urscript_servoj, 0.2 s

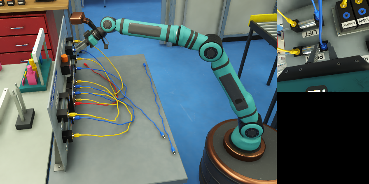R joints 5 28 58 25 43 -31, 1102 -23 1094, 79 22 -57, -27 96 0, 30. Camera 617 1256 1803, 9 -79 -61, -99 -11 0
servoj([0.0827, 0.4882, 1.0121, 0.4303, 0.7497, -0.5330])
rq_move(186)

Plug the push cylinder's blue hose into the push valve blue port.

servoj([0.0870, 0.4657, 1.0375, 0.4360, 0.7489, -0.5404])
